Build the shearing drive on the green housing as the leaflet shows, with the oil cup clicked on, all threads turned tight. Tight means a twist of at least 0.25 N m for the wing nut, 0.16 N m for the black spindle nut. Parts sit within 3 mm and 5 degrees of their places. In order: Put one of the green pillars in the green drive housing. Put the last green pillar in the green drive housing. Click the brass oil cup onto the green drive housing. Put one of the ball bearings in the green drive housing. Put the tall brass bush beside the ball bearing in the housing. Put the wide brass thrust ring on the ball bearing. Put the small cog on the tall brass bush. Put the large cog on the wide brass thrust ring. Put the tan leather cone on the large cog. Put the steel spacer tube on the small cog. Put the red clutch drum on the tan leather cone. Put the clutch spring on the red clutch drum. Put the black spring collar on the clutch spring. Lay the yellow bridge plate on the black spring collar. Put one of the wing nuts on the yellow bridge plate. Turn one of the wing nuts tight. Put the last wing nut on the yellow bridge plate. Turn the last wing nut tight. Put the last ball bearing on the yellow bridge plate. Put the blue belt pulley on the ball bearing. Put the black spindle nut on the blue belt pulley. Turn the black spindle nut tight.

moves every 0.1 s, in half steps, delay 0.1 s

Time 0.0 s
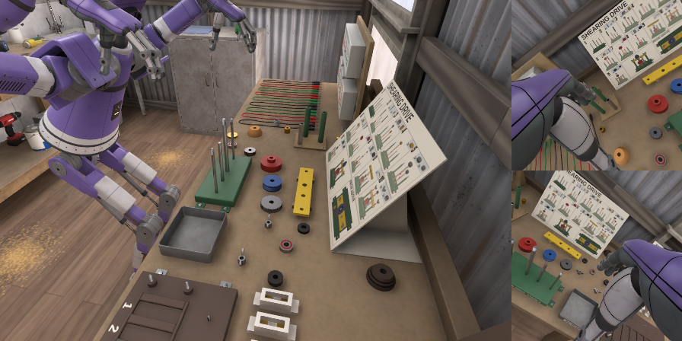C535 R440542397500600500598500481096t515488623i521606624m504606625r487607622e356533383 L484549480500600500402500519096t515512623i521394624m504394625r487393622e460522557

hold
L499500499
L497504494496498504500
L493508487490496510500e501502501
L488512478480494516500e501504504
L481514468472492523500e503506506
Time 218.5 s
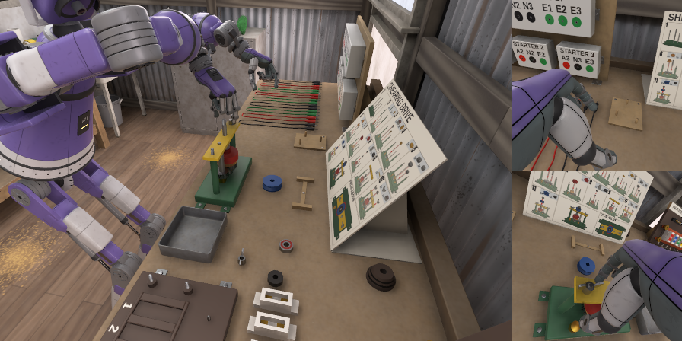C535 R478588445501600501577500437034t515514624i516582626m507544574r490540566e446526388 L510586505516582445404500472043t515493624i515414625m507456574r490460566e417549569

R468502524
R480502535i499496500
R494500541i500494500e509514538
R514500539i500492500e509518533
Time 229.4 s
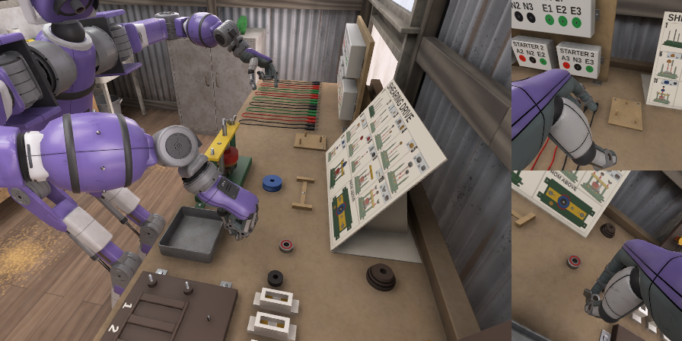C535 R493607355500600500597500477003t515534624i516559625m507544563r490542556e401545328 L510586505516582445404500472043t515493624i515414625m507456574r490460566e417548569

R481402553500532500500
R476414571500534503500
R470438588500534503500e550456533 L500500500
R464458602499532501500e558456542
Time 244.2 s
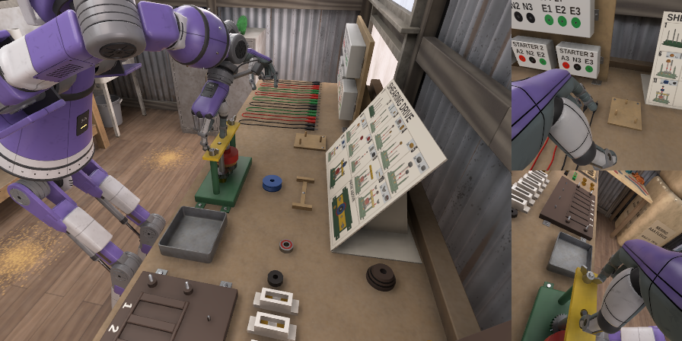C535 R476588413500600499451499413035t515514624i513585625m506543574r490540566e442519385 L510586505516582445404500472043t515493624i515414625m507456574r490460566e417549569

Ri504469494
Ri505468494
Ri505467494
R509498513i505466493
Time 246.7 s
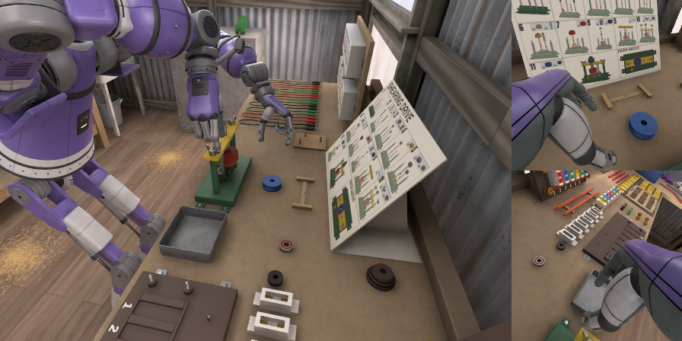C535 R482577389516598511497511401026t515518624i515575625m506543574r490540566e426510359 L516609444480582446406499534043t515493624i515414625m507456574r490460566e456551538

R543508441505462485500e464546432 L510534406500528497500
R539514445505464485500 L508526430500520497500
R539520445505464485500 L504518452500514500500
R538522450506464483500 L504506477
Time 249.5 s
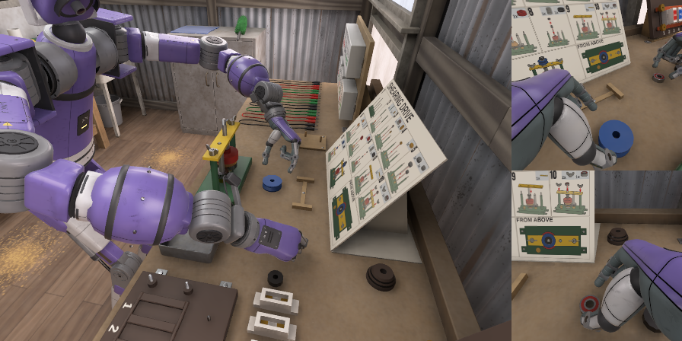C535 R518623359520582554593500464026t515518624i515575625m506543574r490540566e415558335 L518617425470582451414499551043t515493624i515414625m507456574r490460566e465562518

R501522504t500509500i500492500
R501518501t500505500i500494500
Rt501511498i501490498m500500499r500500499
Rt502525493i503477493m500500497r500500497
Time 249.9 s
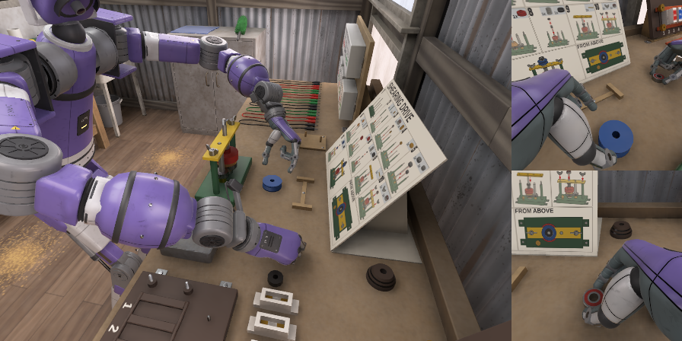C535 R518627360520582554593500464017t516524624i515570625m506543574r490540566e416561337 L518617425470582451414499551043t515493624i515414625m507456574r490460566e465562518

R500502500t504538484i506465485
Rt502530489i504471489m500500497r500500497
Rt502531488m500500497r500500497
Rt501524492i504478493m500500497
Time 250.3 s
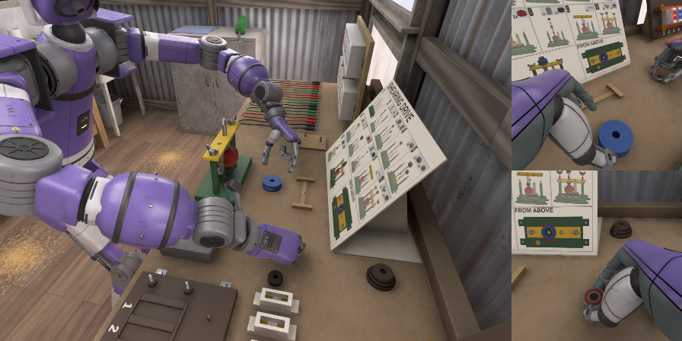C535 R518627360520582554593500464013t516528624i515567624m506543571r490540562e416561337 L518617425470582451414499551043t515493624i515414625m507456574r490460566e465562518

Rt500516495i503484496m500500497r500500497
Rm500500497r500501497
Rt500518494i502482494m500500497
Rt501522493i503478493m500500497r500501498
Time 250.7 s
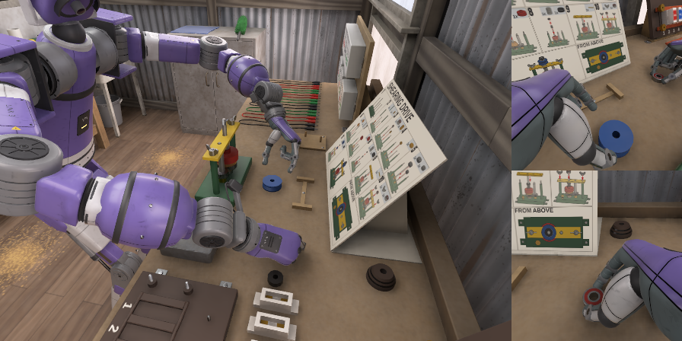C535 R518627360520582554593500464013t516528624i516568625m506543567r490541558e416561337 L518617425470582451414499551043t515493624i515414625m507456574r490460566e465562518

R500500500t502528490i504471489m500500497r500501498
R500492500t502527490i504473490m500501498
R500478500500498500500t501519494i503481494m500501498r500501498
R496452507t501516495i503484495m500501499r500501499
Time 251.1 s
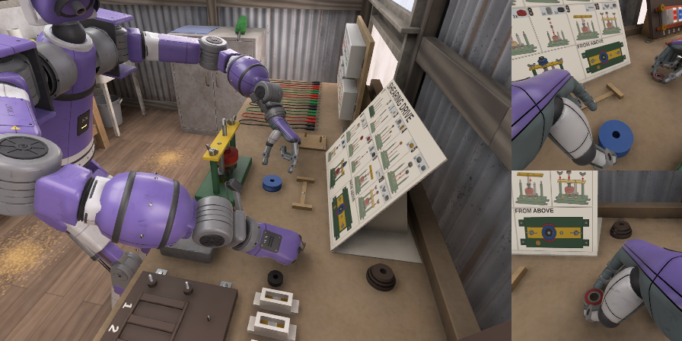C535 R518626360520582554593500464013t516528624i515567625m506544563r490542556e416560337 L518617425470582451414499551043t515493624i515414625m507456574r490460566e465562518

R485430516500496500500m500501499
R474410527500492500500
R463404534500488500500t501519494i503482494
R459398538500486500500
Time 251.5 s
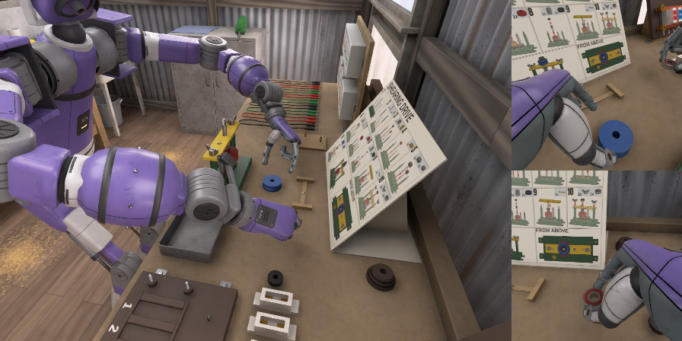C535 R514611364518582554595500468014t515527624i515568625m506545562r490543555e412552333 L518617425470582451414499551043t515493624i515414625m507456574r490460566e465562518

R459396541500486500500t502523493i503478493
R457398545500486500500t503527490i504474490
R456404549501486501500t503531488i504470488
R451414559501486501500t504534485i504467485
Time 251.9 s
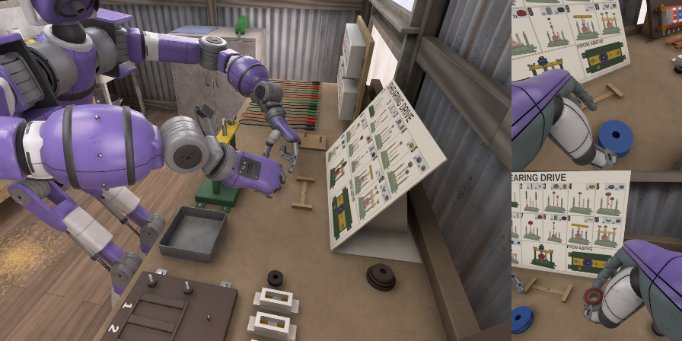C535 R505590373514582555597499477014t515528624i518567625m506545562r490543555e404543329 L518617425470582451414499551043t515493624i515414625m507456574r490460566e465562518

R447424572500484500500t506537483i502463482e480468497
R443442583500484500500t508537483e485472498
R443458594500484500500t509536483e494474503
R443478597501486501500i504464483e501482504
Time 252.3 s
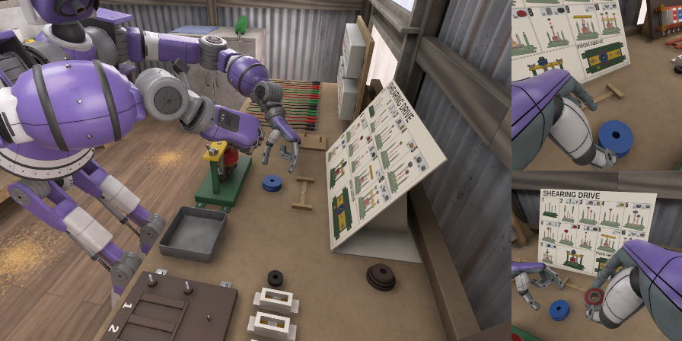C535 R494576388508582556599500487013t512529623i518567625m506545562r490543555e400537328 L518616425470582451414499551043t515493624i515414625m507456574r490460566e465562518

R443490600501486501500t509535484i504465484e510484507
R444496601501486501500e518484511
R447500604500486500500t505531487i505469487e525478515
R470502602500486500500t501524492i504476492
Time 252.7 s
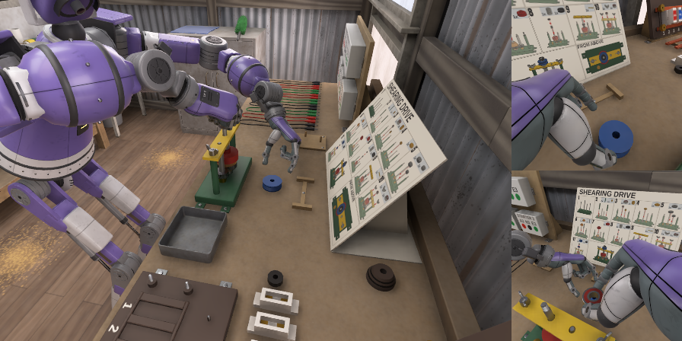C535 R482574409502582557600500497013t519528624i515567625m506545562r490543555e401533330 L518616425470582451414499551043t515493624i515414625m507456574r490460566e465562518

R490502600500488500500t499522493i504478493
R505510572501492501500t498514496i503485496
R510520540501494501500t498512497i502487497
R507516513t499514496i502486496
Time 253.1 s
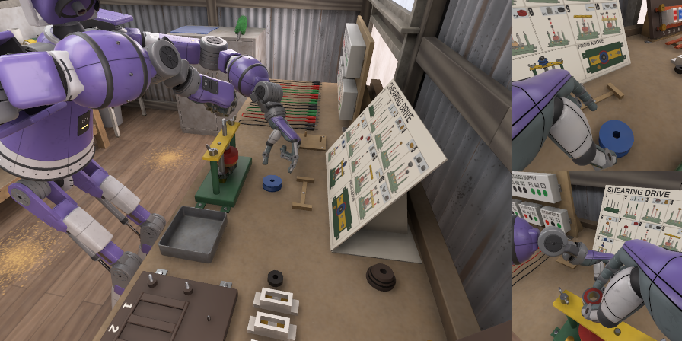C535 R480575427497582557600500504014t517527624i516568625m506545562r490543555e412530336 L518617425470582451414499551043t515493624i515414625m507456574r490460566e465562518

R503506503t500515496i502485496
Rt501517495i502484495
hold
hold
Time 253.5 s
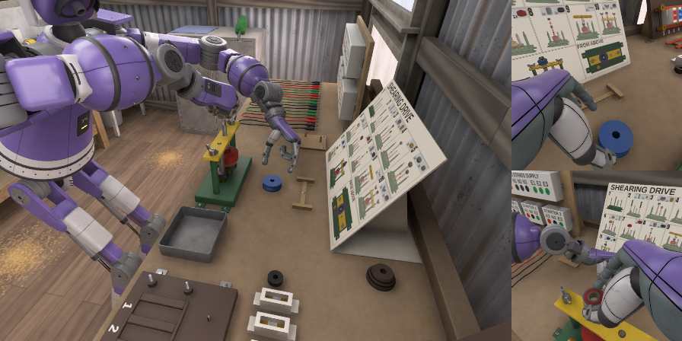C535 R480577428497582557600500505014t516527624i515568625m506545562r490543555e414530337 L518617425470582451414499551043t515493624i515414625m507456574r490460566e465562518

R500506497
R500510497
R500514497
R500518500
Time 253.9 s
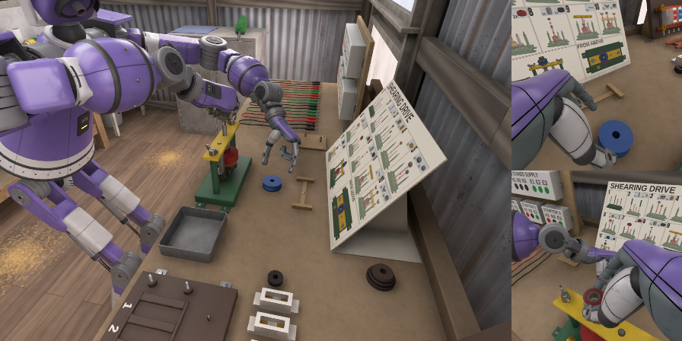C535 R480578427497582557600500505014t516527624i515568625m506545562r490543555e414531337 L518617425470582451414499551043t515493624i515414625m507456574r490460566e465562518

R500524500
R500528500
R500528500
R500526500e506506503
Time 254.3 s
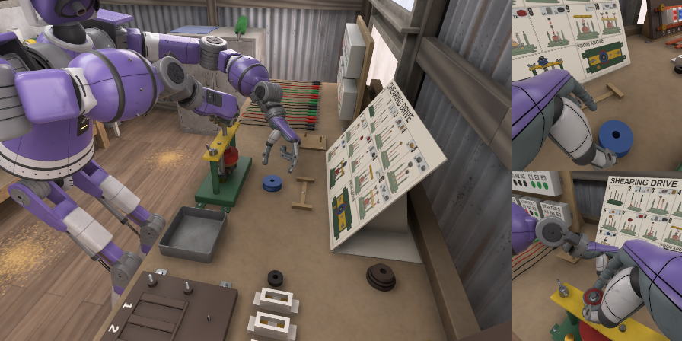C535 R481583427497582557600500505014t516527624i515568625m506545562r490543555e415534337 L518617425470582451414499551043t515493624i515414625m507456574r490460566e465562518

R500516500
Rt499519494i503482494
Rt500523493i504478493
Rt500527490i504474490
Rt501532487i505469487
R500502500t502536484i506466484
R500498500t502537483i507464483
